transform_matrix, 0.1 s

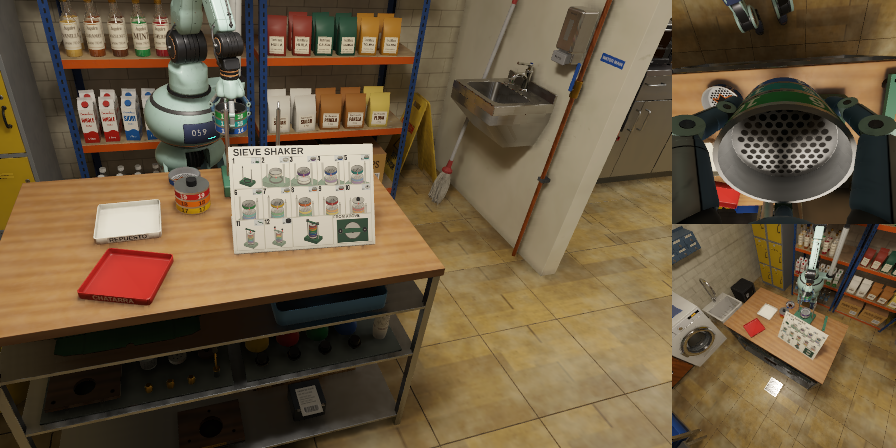R 340 15 201, 0 -1 -100, 75 66 -1, 99, tips 0 -58 146, 50 29 147, -50 28 146. Base. Camera 1791 -581 879, -66 49 -57, 55 83 8
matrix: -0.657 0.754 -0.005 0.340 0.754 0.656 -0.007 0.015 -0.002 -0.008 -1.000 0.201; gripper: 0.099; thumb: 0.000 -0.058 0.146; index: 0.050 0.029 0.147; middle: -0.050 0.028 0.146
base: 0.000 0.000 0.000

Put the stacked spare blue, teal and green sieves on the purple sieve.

matrix: -0.657 0.754 -0.005 0.379 0.754 0.657 0.002 0.035 0.005 -0.002 -1.000 0.195; gripper: 0.084; thumb: 0.000 -0.042 0.146; index: 0.026 0.018 0.145; middle: -0.025 0.015 0.143
